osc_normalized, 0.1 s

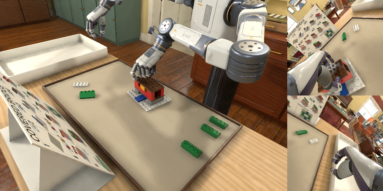R 637 -138 181, 0 -1 -100, 98 21 0, 17, tips 15 30 124, 24 63 125, 7 63 125, -10 40 66, -21 39 60. L 494 185 90, 1 1 -100, -97 -26 -1, 34, tips 15 -14 110, 15 -81 114, 6 -45 63, -10 -43 56, -22 -42 51. Base. Camera 729 860 519, -27 -76 -59, -95 31 3

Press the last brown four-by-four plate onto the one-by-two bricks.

[0.000, 0.000, 0.000, 0.000, 0.000, 0.000, 0.64, 0.000, 0.000, 0.000, 0.000, 0.000, 0.000, 0.000, 0.000, 0.000, 0.000, 0.000, 0.000, 0.000, 0.000, 0.000, -0.004, 0.001, 0.044, 0.000, 0.000, 0.000, 0.23, 0.000, 0.000, 0.000, 0.002, 0.004, -0.009, 0.000, 0.000, 0.000, 0.000, 0.000, 0.000, 0.000, 0.000, 0.000, 0.000, 0.000, 0.000]
